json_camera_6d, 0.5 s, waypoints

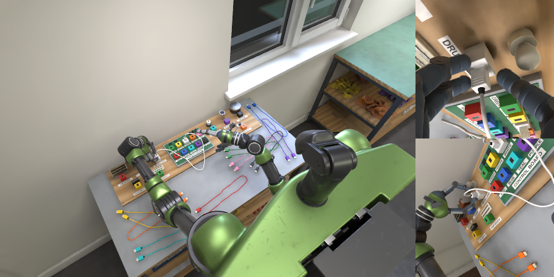R 7 8 1215, -68 9 72, 64 55 54, 126, tips 0 -75 145, 12 74 146, -12 74 146. L -284 89 1371, 35 49 80, -9 -84 54, 24, tips 0 20 145, 12 -22 147, -12 -20 147. Base. Camera 1995, -2 -61 -79
{"right": {"position": [0.007, 0.008, 1.215], "rotation": [0.345, -0.833, 0.433, 0.643, 0.545, 0.538], "gripper": 0.126, "thumb": [0.000, -0.075, 0.145], "index": [0.012, 0.074, 0.146], "middle": [-0.012, 0.074, 0.146]}, "left": {"position": [-0.284, 0.089, 1.371], "rotation": [-0.934, 0.258, 0.246, -0.087, -0.835, 0.543], "gripper": 0.024, "thumb": [0.000, 0.020, 0.145], "index": [0.012, -0.022, 0.147], "middle": [-0.012, -0.020, 0.147]}, "base": [0.000, 0.000, 0.000]}

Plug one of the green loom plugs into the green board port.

{"right": {"position": [0.007, 0.008, 1.216], "rotation": [0.345, -0.833, 0.433, 0.643, 0.546, 0.537], "gripper": 0.126, "thumb": [0.000, -0.075, 0.145], "index": [0.012, 0.074, 0.146], "middle": [-0.012, 0.074, 0.147]}, "left": {"position": [-0.284, 0.087, 1.367], "rotation": [-0.934, 0.258, 0.246, -0.088, -0.835, 0.543], "gripper": 0.024, "thumb": [0.000, 0.020, 0.145], "index": [0.012, -0.020, 0.147], "middle": [-0.012, -0.020, 0.147]}, "base": [0.000, 0.000, 0.000]}
